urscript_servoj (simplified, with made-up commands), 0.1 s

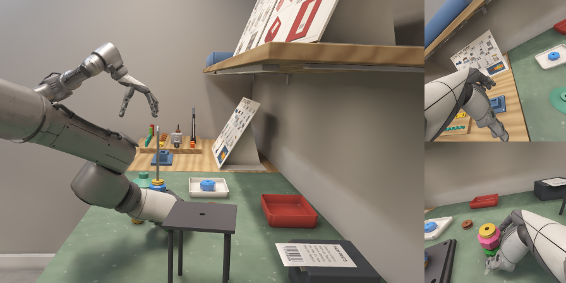R joints 106 95 -118 126 -146 30 -41, 577 -306 21, 37 61 -70, 85 -52 0, 35, tips 13 14 134, 17 81 136, 7 49 68, -12 47 60. L joints 83 75 -49 124 78 -91 68, 603 249 216, 0 0 -100, -100 -1 0, 104, tips 9 10 133, 25 -112 135, 6 -113 135, -11 -113 131. Torso joints 523. Base. Camera 352 -1077 360, 38 91 -18, 93 -38 3
right: servoj([1.8446, 1.6539, -2.0520, 2.2073, -2.5405, 0.5228, -0.7157])
right: rq_move(170)
right: set_thumb([0.013, 0.014, 0.134])
right: set_index([0.017, 0.081, 0.136])
right: set_middle([0.007, 0.049, 0.068])
right: set_ring([-0.012, 0.047, 0.060])
left: servoj([1.4427, 1.3025, -0.8607, 2.1632, 1.3682, -1.5923, 1.1820])
left: rq_move(0)
left: set_thumb([0.009, 0.010, 0.133])
left: set_index([0.025, -0.112, 0.135])
left: set_middle([0.006, -0.113, 0.135])
left: set_ring([-0.011, -0.113, 0.131])
set_torso([0.523])
set_base([0.000, 0.000, 0.0000])

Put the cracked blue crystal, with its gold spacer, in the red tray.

right: rq_move(145)
right: set_thumb([0.012, 0.009, 0.134])
right: set_index([0.017, 0.091, 0.136])
right: set_middle([0.007, 0.048, 0.074])
right: set_ring([-0.010, 0.044, 0.067])
set_base([0.000, 0.000, -0.0002])
